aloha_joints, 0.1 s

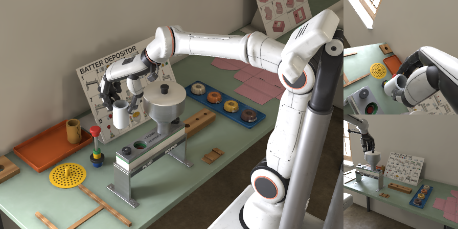R joints 1 -8 114 12 44 -50, 584 67 310, 6 0 -100, 92 39 6, 43, tips 22 35 176, 30 98 178, 5 100 178, -18 93 173, -39 95 156. Torso joints 494. Base. Camera -334 1040 1276, 48 -65 -60, -79 -61 3
[0.016, -0.145, 1.998, 0.213, 0.770, -0.870, 0.31, 0.022, 0.035, 0.176, 0.030, 0.098, 0.178, 0.005, 0.100, 0.178, -0.018, 0.093, 0.173, -0.039, 0.095, 0.156, 0.494, 0.000, 0.000, 0.000]

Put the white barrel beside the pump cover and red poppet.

[0.038, -0.254, 2.118, 0.259, 0.795, -0.960, 0.20, 0.023, 0.063, 0.169, 0.029, 0.081, 0.174, 0.006, 0.089, 0.175, -0.018, 0.093, 0.173, -0.039, 0.096, 0.155, 0.494, 0.000, 0.000, 0.000]
